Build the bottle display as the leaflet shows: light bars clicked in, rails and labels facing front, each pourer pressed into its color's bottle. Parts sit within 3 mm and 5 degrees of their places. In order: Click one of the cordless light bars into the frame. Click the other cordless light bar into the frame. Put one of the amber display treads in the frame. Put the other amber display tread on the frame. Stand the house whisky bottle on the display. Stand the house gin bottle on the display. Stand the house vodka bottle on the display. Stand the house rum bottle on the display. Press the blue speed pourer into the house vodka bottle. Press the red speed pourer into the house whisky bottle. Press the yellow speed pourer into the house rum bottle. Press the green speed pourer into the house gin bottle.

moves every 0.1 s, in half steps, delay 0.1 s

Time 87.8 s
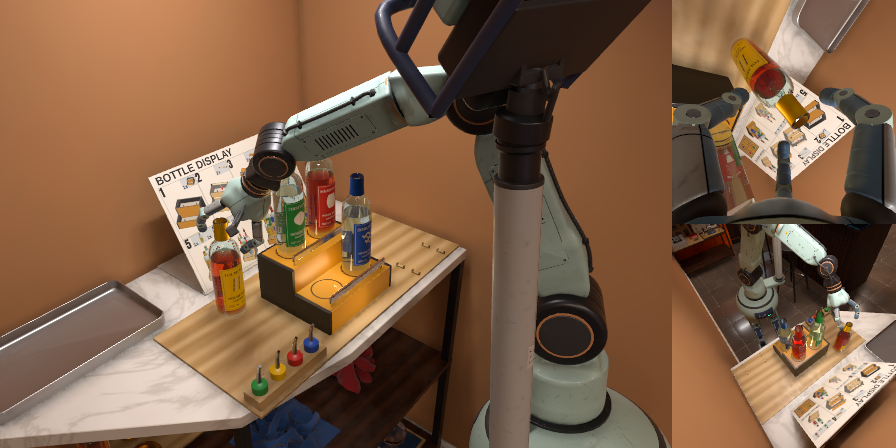C530 R448643489455582536436443552088t500448647i545526647m455526647e553557441

R489576515
R489570512
R489560508
R493544505
R495532504
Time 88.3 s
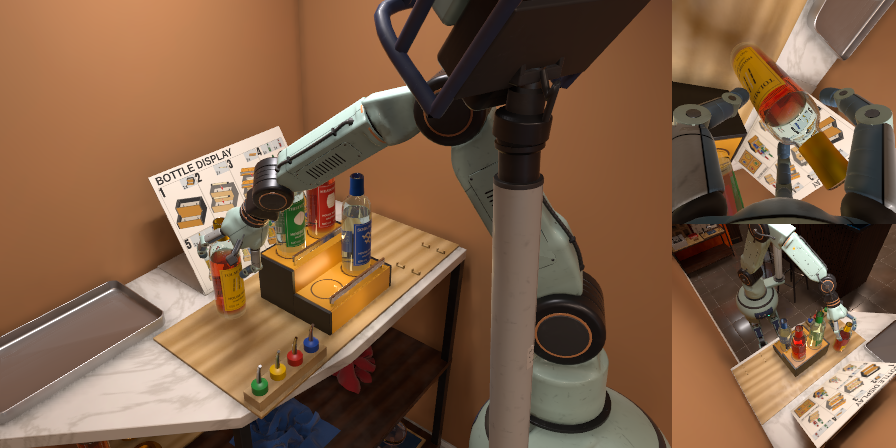C530 R445661492455582536436443551088t500448647i545526647m455526647e544563445

R498518503
hold
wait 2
R500500500
Rt500504500i496497500m505498500
hold
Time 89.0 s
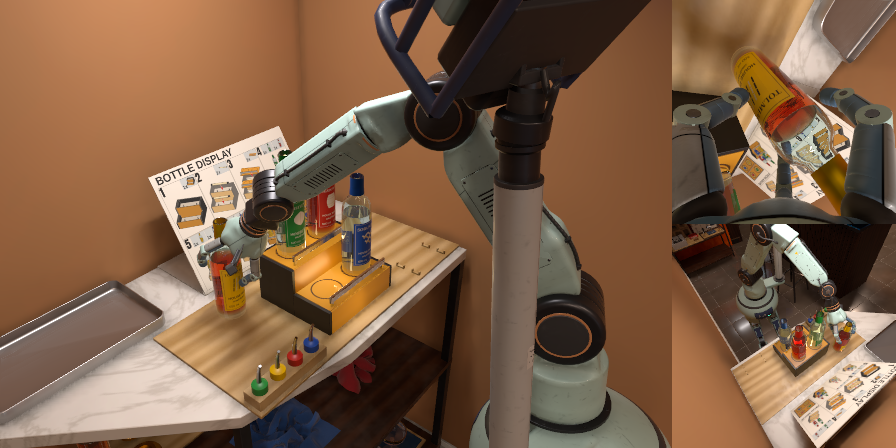C530 R444665493455582536436443551088t500448647i545526647m455526647e542565446

Rt500505500i496497500
Rt500505500i496498500m504497500
Rt500505500i495498500m504497500
Rt500505500m504497500
Rt500505500i496498500m504498500
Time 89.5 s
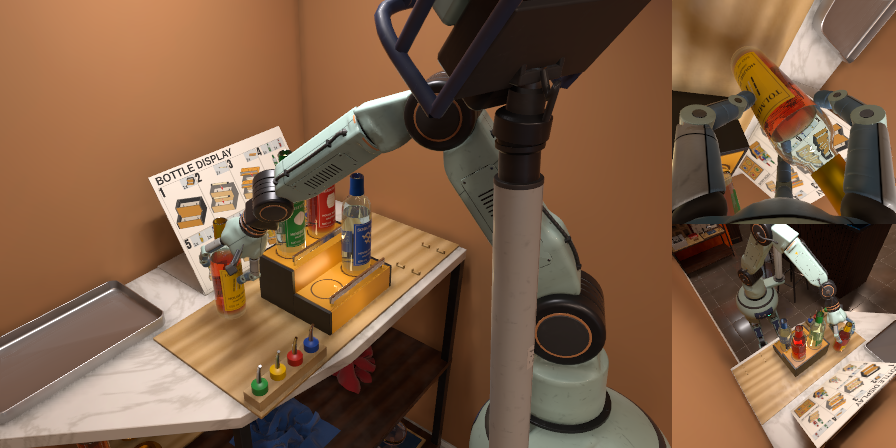C530 R444665493455582536436443551073t500456647i539523647m462522647e542565446

Rt500506500i500499500m504498500
Rt500500499m504498500
Rm504498500
Rm505498500
Ri499500500m501500500
Rt500514498i482490496m517491495
Rt500528491i466481486m532482484
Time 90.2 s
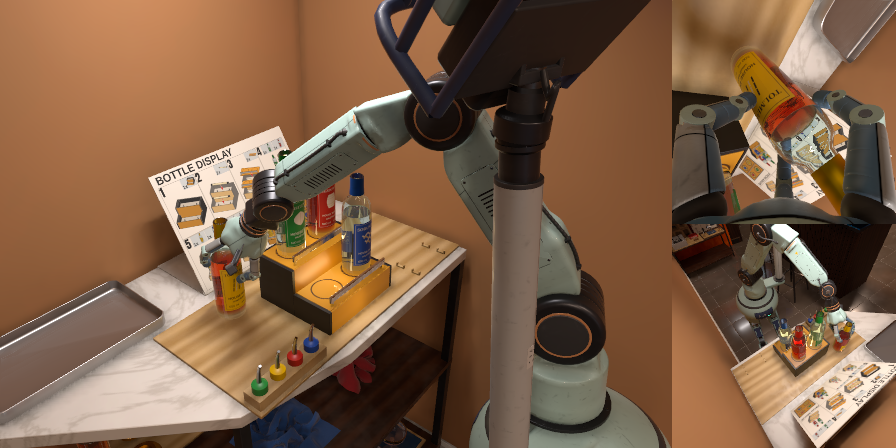C530 R444665493455582536436443551068t500457646i539522647m467519647e542565446

Rt500537485i456475476m542476473
hold
Rt500533486m541477474
Rt500532487
hold
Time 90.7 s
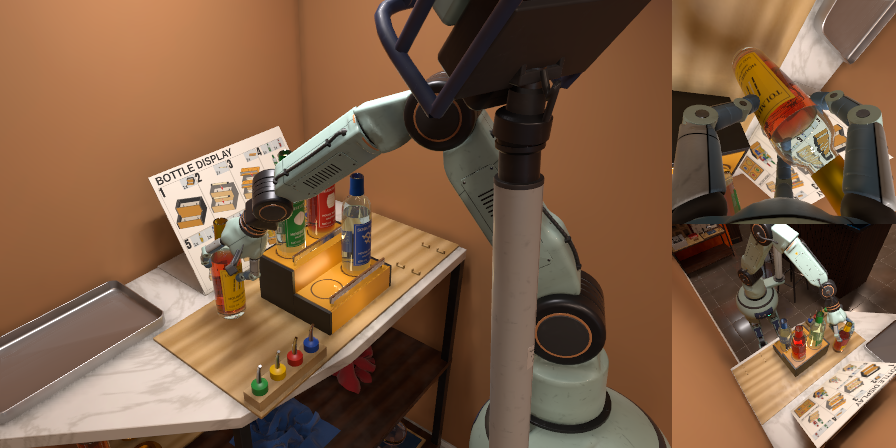C530 R445666492455582535436443551061t500462645i536520646m469518646e542565446

Ri457477476
hold
R499498502
R499496502
hold
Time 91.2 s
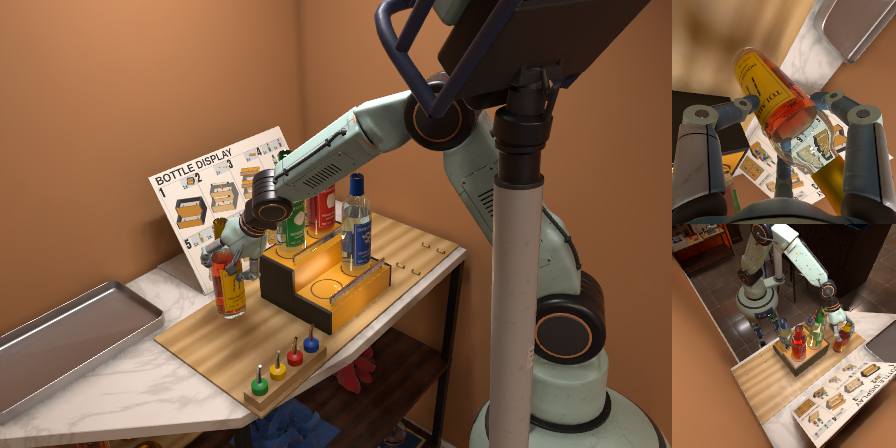C530 R445666492456582535436443551061t500462645i536520646m469518646e542565446

hold
R499470502
R499440502502500501500m542478474
R500410500i457480477m543481474
R508392493500500500500
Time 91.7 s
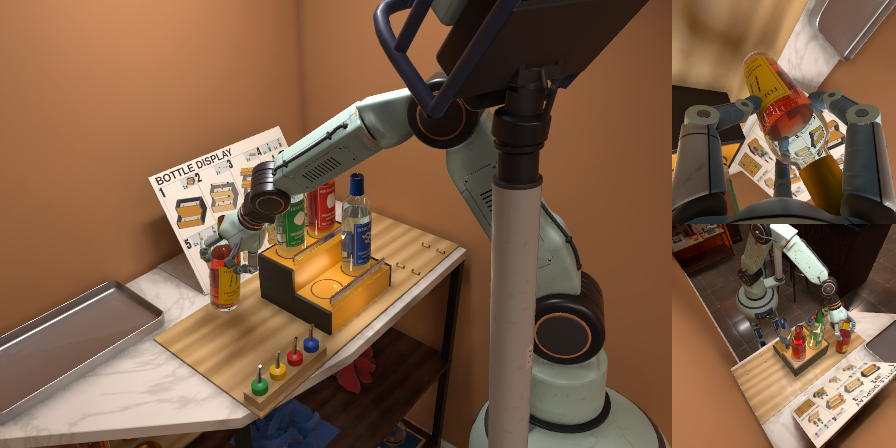C530 R444660493456582536436443551058t500464645i536518646m468515646e544563446

R521388487498500499500
R536400477497500498500
R557426461497500496500t500529488i456481476m544482473
R578452447497500496500
R588476442497500496500
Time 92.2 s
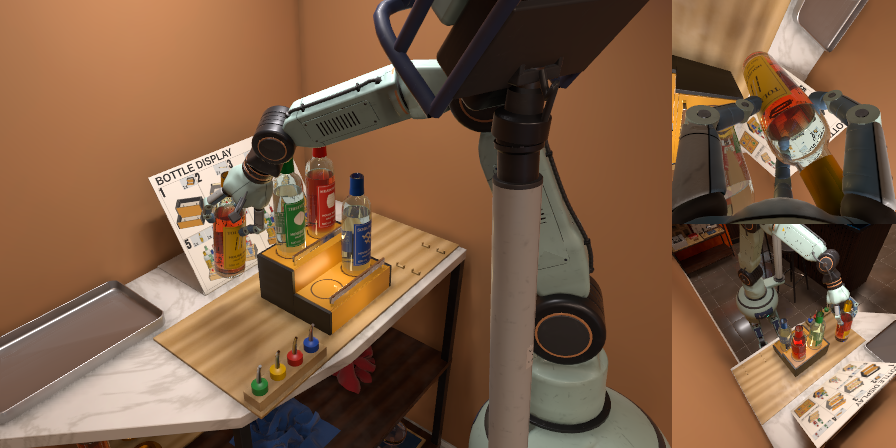C530 R452635488457584534434446552058t500465645i536518646m468516646e558554440

R592490439497500496500
R591498444496500495500
R595498453
R598492484496502495500t500528489i455481476m545483473
R596490522494502494500
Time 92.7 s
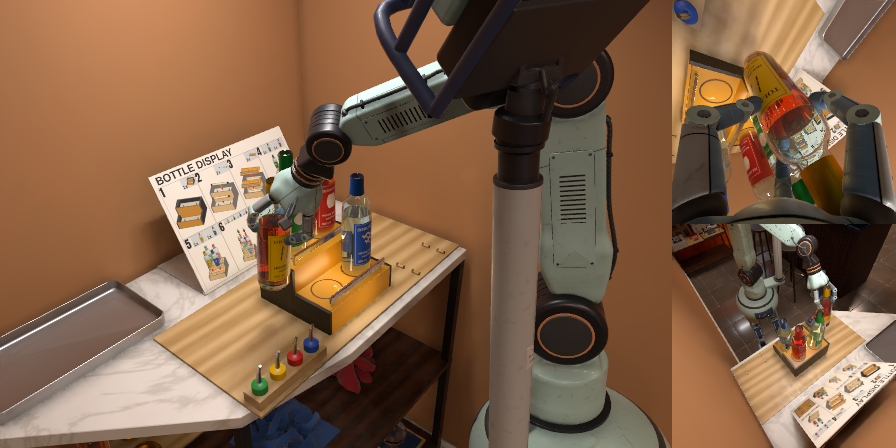C530 R476632474460586532433449553058t500465645i536518646m468516646e581547432

R582494558497500494500
R567504577498500495500
R548532570497500496500
R534558554497502496500t500526489i455482476
R519562531t500526490m544483474
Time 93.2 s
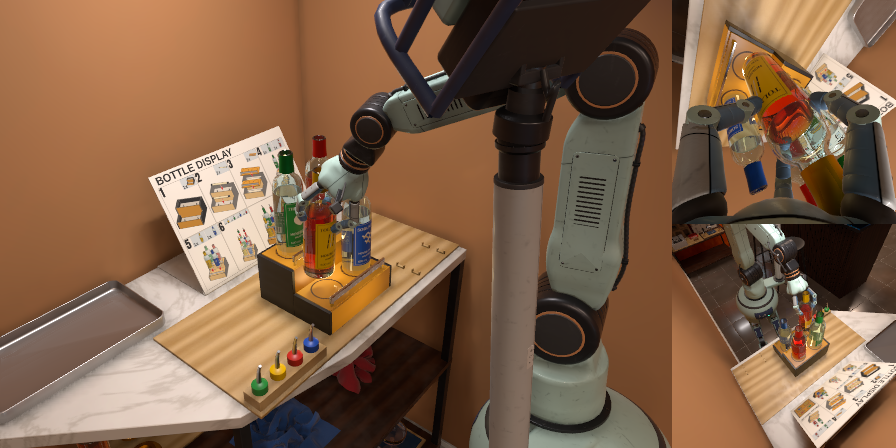C530 R496634487463589528431454555058t500465645i536519646m469516646e589546427

R508548511501500498500
R502526501
hold
R501496498
Rt500525491m545484474
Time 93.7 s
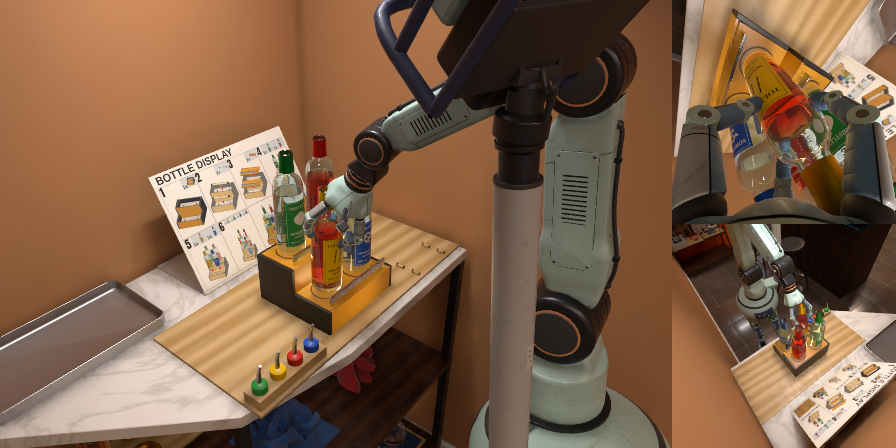C530 R498646492465589528430455556058t500465645i536519646m469516646e584547430

hold
hold
R503496499
Rt500524491i455483476m545484473
R501496498
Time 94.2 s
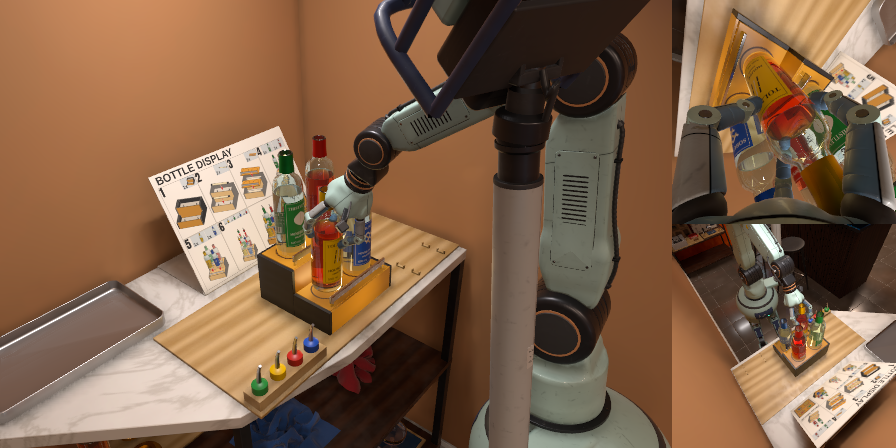C530 R498646491465589528430455556058t500465645i536519646m469517646e584547430

hold
R501496498
hold
R501496503498500499500
R499498506495502497500
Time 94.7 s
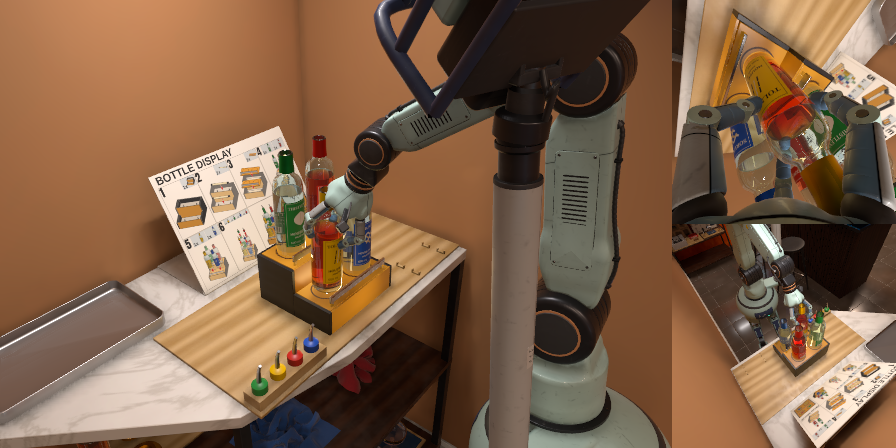C530 R498646491465589528430455556058t500465645i536519646m469517646e584547430

R498504508494502499500t500523491i454484476m546485473
R500510504
R502510501
R504508497
R501504498t500522492m546486474
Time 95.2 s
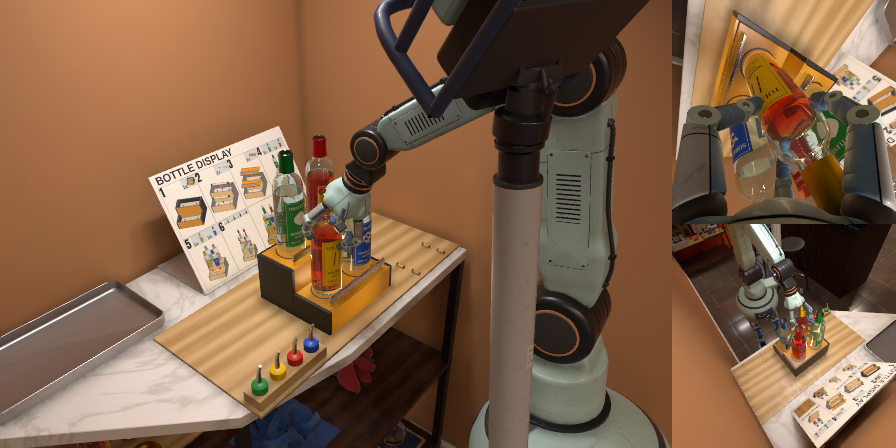C530 R498648493466591525430458558058t500465645i536519646m469517646e582547432

hold
hold
R500502500t500516495i464484484m537485481
R500502500500500500500t500506498i486495497m514496496
Rt500499500i501500500m499500500
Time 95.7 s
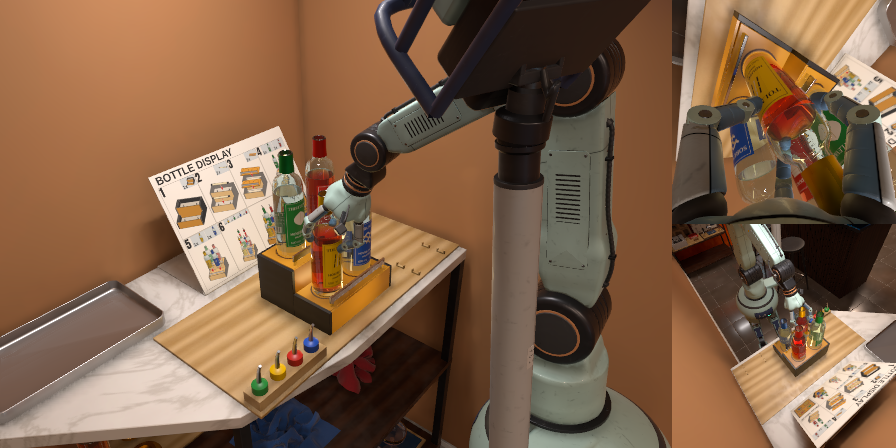C530 R498649493466591526430458558058t500465645i536519646m469517646e581548433

Rt500497500i502502500m497502500
Rt500495500i503503500m496502500
Rt500486501i510507500m488508500
Rt500486501i510507500
Rt500491501i504503500m492506500
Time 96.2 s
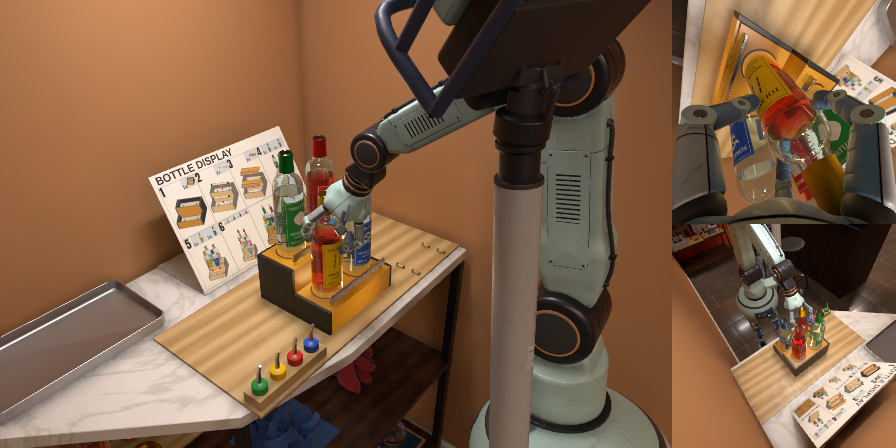C530 R498649493466591526430458558071t500459645i541523646m463520646e581548433

Ri499500500m498502500
hold
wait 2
R500498500
R504480497
R507460495
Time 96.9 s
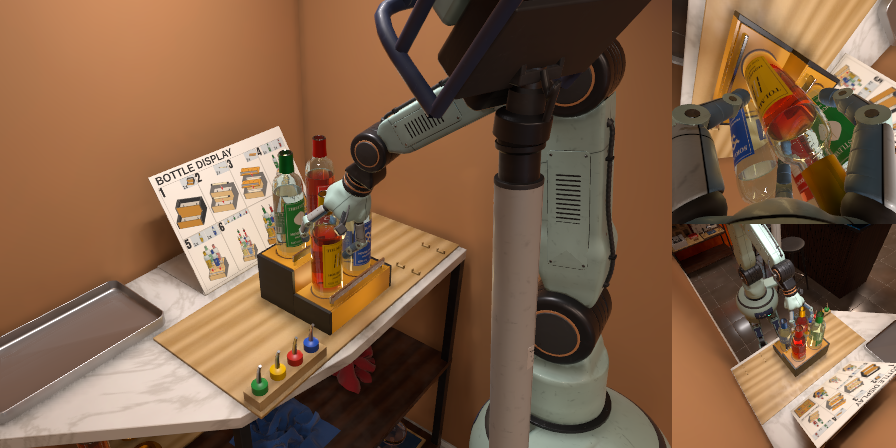C530 R498649492466591526430458558086t500449646i545526646m456525646e581548433

R512444491
R512436491
R509444492
R506458494
R502478497
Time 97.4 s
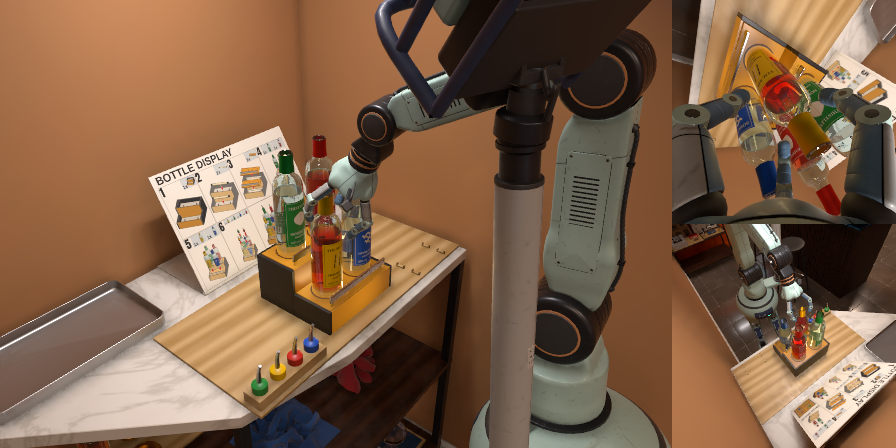C530 R501635491466591526430458558086t500450646i545526646m456525646e589546427

hold
R499500502
hold
hold
hold
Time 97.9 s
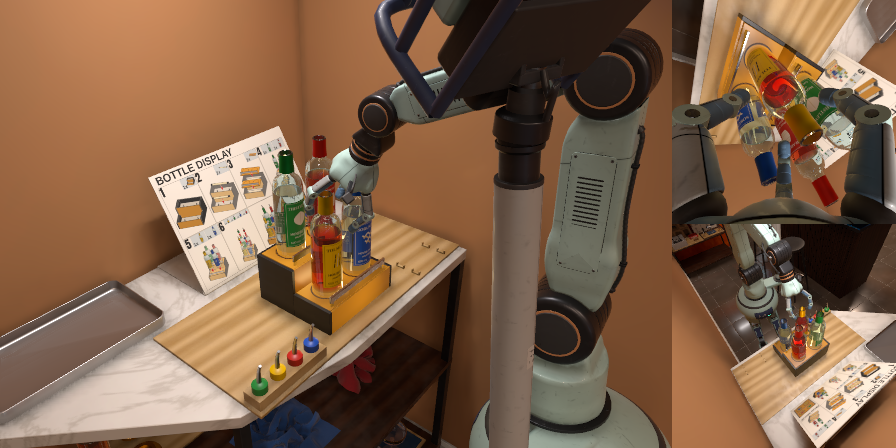C530 R501632490466591526430458558086t500450646i545526646m456525646e590546426

R509486489501500503500t500512500i490494500m510494500
R519476474505500507500i489494500
R535496451512500516500t500512500i489494500m510494500
R542528434516498520500t500512500i490494500m510494500
R529552429t500511500i490494500m510494500
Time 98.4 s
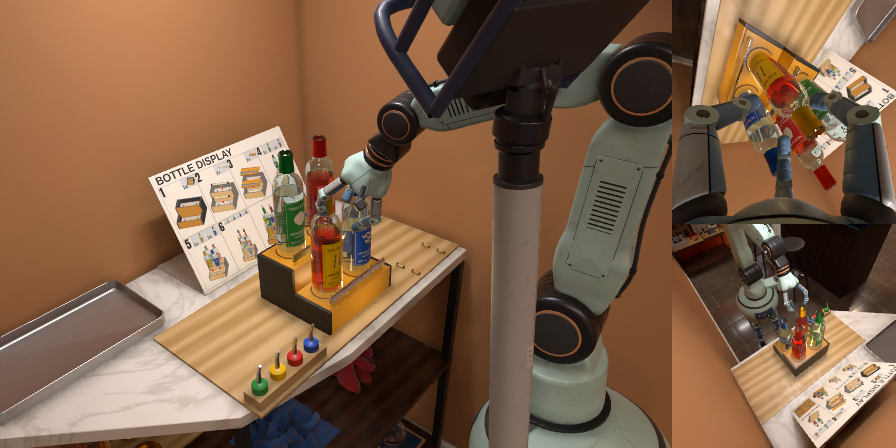C530 R506631483459586531434449555062t500462646i534520647m466520647e599547420

R502568435498500499500t500503499i496498499m504498499
R474578449487500486500t500513495i482490493m518490493
R458580460481500478500t500503500i495497499m505497499
R452580464476500473500t500515495i481489492m519489492
R452580464477498471500t500496503i505503504m495503504
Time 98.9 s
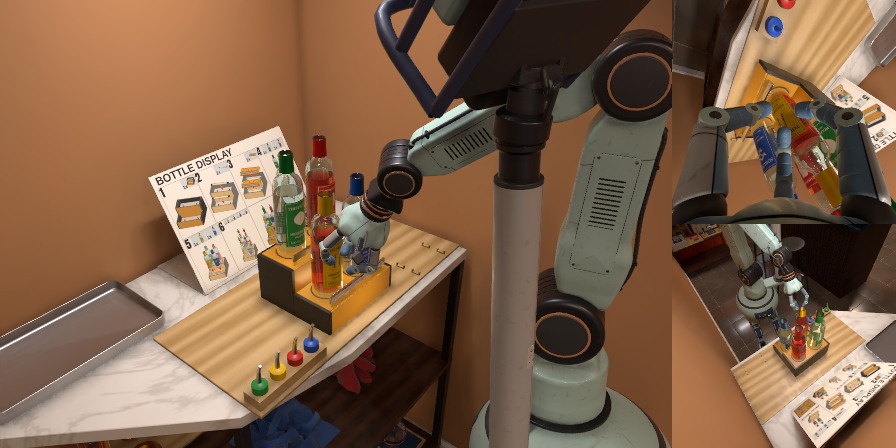C530 R503650468467591525430458558030t500476644i519511644m481511644e597547425

R453580465477498471500t500506499i492495498m508495498
R452580466478500474500t500492504i510506505m490506505
R455576470481500478500
R463572472484498480500t500494502
R478560483489500487500
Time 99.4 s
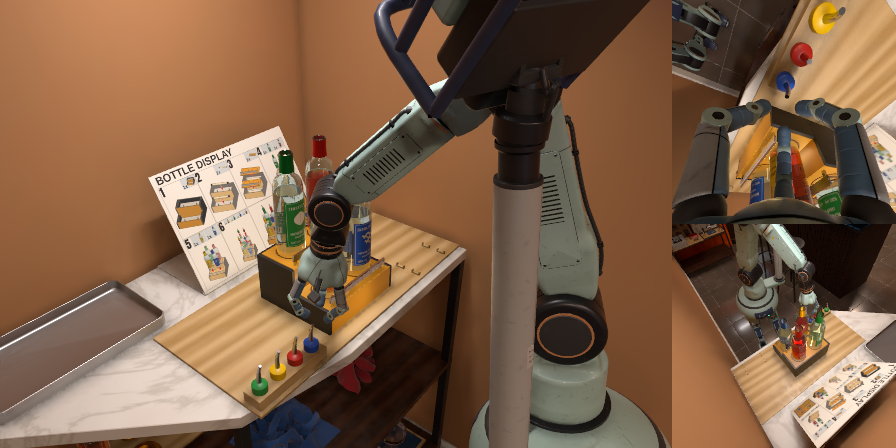C530 R492672458491599507423489562035t500474647i522513646m478513646e565551437

R491544492494500494500
R498522499
R500506500
hold
hold
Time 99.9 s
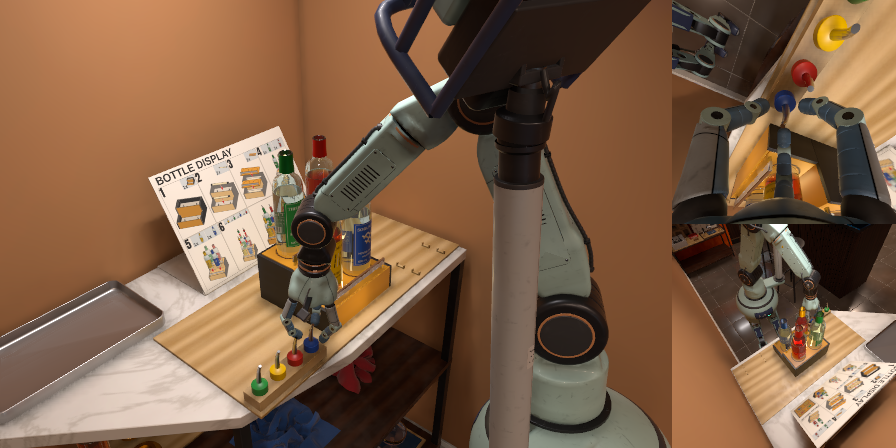C530 R490680456496600503422495563039t500473647i524514647m476514647e554556440

R499514502
R498528503
R496532503
R497526501
R500522500
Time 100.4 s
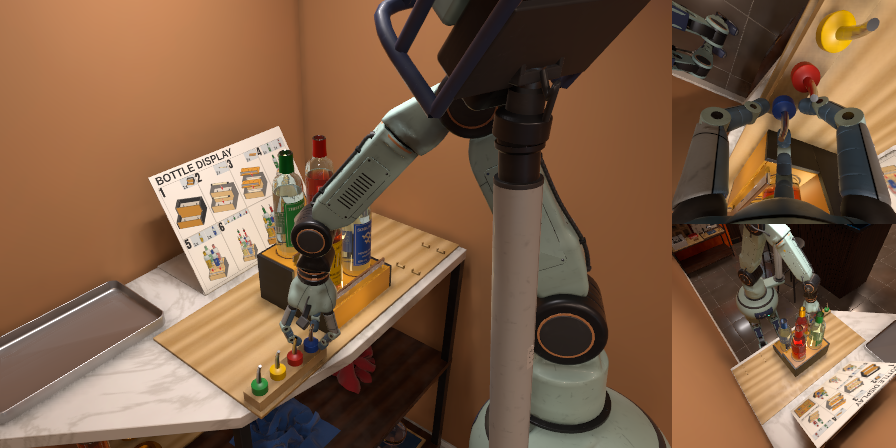C530 R489685457496600503422495563039t500473647i524514647m476514647e551558441

R500520500
R502512501
hold
R500500500
hold
hold
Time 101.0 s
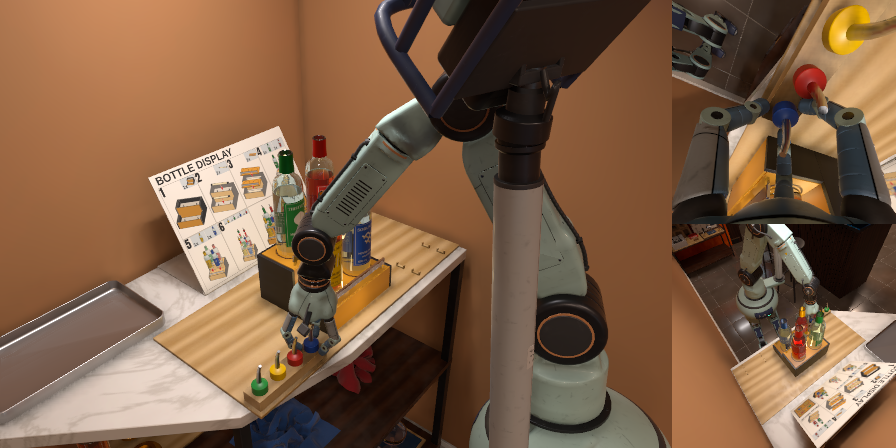C530 R490689457496600503422495563039t500473647i524514647m476514647e548559442

hold
Rt500506500i495497500m505497500
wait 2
Rt500506500i495497500m505497500
Rt500501499i498499499m501499499
Rt500513494i483490491m517490491
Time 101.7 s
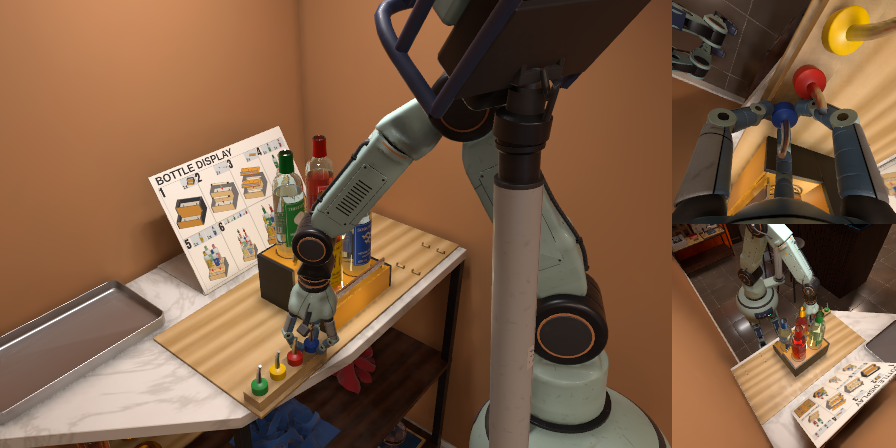C530 R490689457496600503422495563029t500478647i520511647m480511647e548559442

Rt500525486i469482478m531482478
Rt500533478i461477466m539478466
Rt500532479i462478468m538479468
hold
Rt500531480
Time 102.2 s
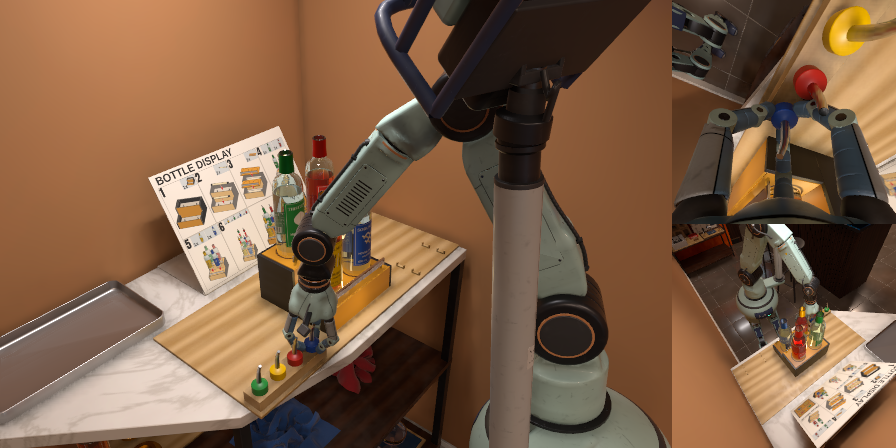C530 R490689457496600503422495563024t500481645i518510646m482509645e548559442

hold
hold
R500474500
R503446502
R515426511505500507500
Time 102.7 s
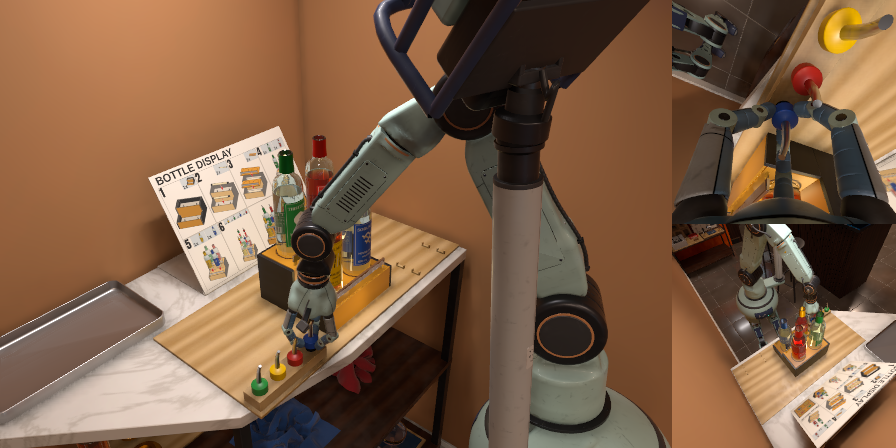C530 R489685457496600503422494563024t500481645i517510646m482509645e550558441

R528418520512500516500
R541414530518500521500
R547416535520500525500t500530481m539481469
R548416536521500528500
R548416536522500526500
